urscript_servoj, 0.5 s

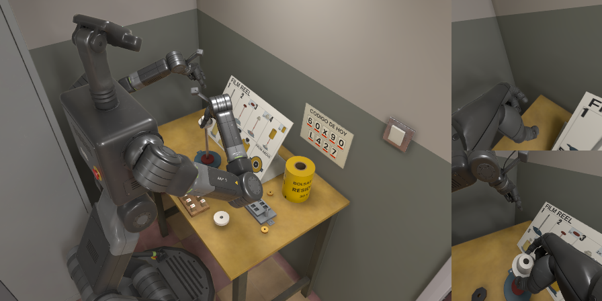R joints 48 12 -54 108 46 -76 47, 388 121 229, -25 38 -89, 84 55 0, 33, tips 15 12 124, 15 76 125, 6 45 63, -10 43 56, -22 41 51. L joints 31 47 -21 106 22 -83 91, 549 367 227, 42 -27 -87, -54 -84 0, 36, tips 15 -12 125, 16 -83 125, 6 -44 74, -10 -40 66, -22 -39 60. Torso joints 381. Base. Camera -234 -826 1097, 45 59 -67, 79 -61 0
servoj([0.8312, 0.2015, -0.9464, 1.8845, 0.8100, -1.3264, 0.8213]) # right
rq_move(166) # right
set_thumb([0.015, 0.012, 0.124]) # right
set_index([0.015, 0.076, 0.125]) # right
set_middle([0.006, 0.045, 0.063]) # right
set_ring([-0.010, 0.043, 0.056]) # right
set_little([-0.022, 0.041, 0.051]) # right
servoj([0.5465, 0.8240, -0.3742, 1.8519, 0.3918, -1.4457, 1.5814]) # left
rq_move(158) # left
set_thumb([0.015, -0.012, 0.125]) # left
set_index([0.016, -0.083, 0.125]) # left
set_middle([0.006, -0.044, 0.074]) # left
set_ring([-0.010, -0.040, 0.066]) # left
set_little([-0.022, -0.039, 0.060]) # left
set_torso([0.381])
set_base([0.000, 0.000, 0.0000])

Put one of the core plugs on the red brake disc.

servoj([0.8097, 0.2070, -0.9568, 1.8730, 0.7953, -1.2994, 0.8075]) # right
rq_move(207) # right
set_thumb([0.016, 0.028, 0.122]) # right
set_index([0.017, 0.061, 0.122]) # right
set_ring([-0.010, 0.044, 0.056]) # right
set_little([-0.021, 0.041, 0.051]) # right
set_thumb([0.015, -0.011, 0.125]) # left
set_middle([0.006, -0.043, 0.074]) # left
set_little([-0.021, -0.039, 0.060]) # left
set_base([0.000, 0.000, 0.0001])
